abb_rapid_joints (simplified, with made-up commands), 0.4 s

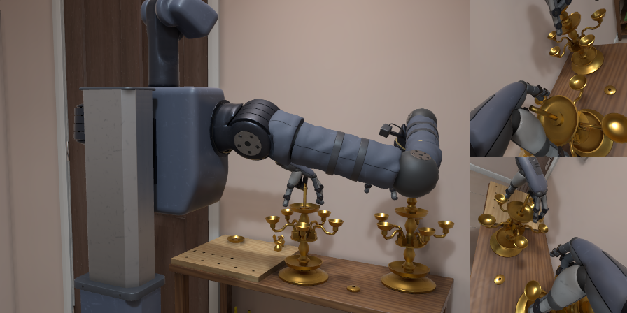R joints 30 72 -14 93 103 -84 -42, 475 -417 280, -7 5 -100, 59 81 0, 63, tips 15 -6 125, 15 100 126, 6 44 74, -10 40 66, -21 39 59. L joints 86 -2 -93 91 -125 65 -121, 473 -197 231, 0 0 -100, -75 66 0, 96, tips 14 11 123, 24 -104 125, 6 -104 125, -10 -42 59, -22 -41 53. Torso joints 726. Base. Camera -876 -654 529, 89 45 -12, 45 -89 0
T_ROB_R: MoveAbsJ [30.2,71.9,-13.8,93.1,103.3,-83.9,-41.6], v10, fine, tool0;
T_ROB_R: g_MoveTo 62.8;
T_ROB_R: Set_thumb [15.2,-6.1,124.7];
T_ROB_R: Set_index [14.9,99.7,125.6];
T_ROB_R: Set_middle [5.9,43.7,74.3];
T_ROB_R: Set_ring [-9.9,40.0,65.8];
T_ROB_R: Set_little [-21.0,39.3,59.5];
T_ROB_L: MoveAbsJ [86.0,-1.7,-92.9,90.8,-125.0,65.4,-120.9], v10, fine, tool0;
T_ROB_L: g_MoveTo 96.0;
T_ROB_L: Set_thumb [14.4,10.7,123.1];
T_ROB_L: Set_index [24.1,-104.3,124.8];
T_ROB_L: Set_middle [6.0,-104.0,125.4];
T_ROB_L: Set_ring [-10.2,-42.1,58.5];
T_ROB_L: Set_little [-22.1,-40.8,53.2];
Set_torso [726.0];
Set_base [0.0,0.0,0.0];

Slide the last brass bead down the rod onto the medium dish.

T_ROB_R: MoveAbsJ [0.5,85.6,-4.8,102.0,114.7,-62.3,-43.7], v300, fine, tool0;
T_ROB_R: g_MoveTo 54.4;
T_ROB_R: Set_thumb [15.3,-0.2,124.7];
T_ROB_R: Set_index [14.9,97.7,125.6];
T_ROB_R: Set_ring [-9.9,40.0,65.9];
T_ROB_R: Set_little [-20.7,39.3,59.4];
T_ROB_L: MoveAbsJ [88.1,10.1,-92.0,103.7,-124.3,67.9,-118.2], v200, fine, tool0;
T_ROB_L: Set_thumb [15.4,11.1,123.6];
T_ROB_L: Set_index [24.0,-104.9,125.1];
T_ROB_L: Set_middle [5.9,-105.0,125.3];
T_ROB_L: Set_ring [-10.1,-40.6,64.7];
T_ROB_L: Set_little [-21.8,-40.2,57.7];
Set_base [-0.1,0.0,0.0];
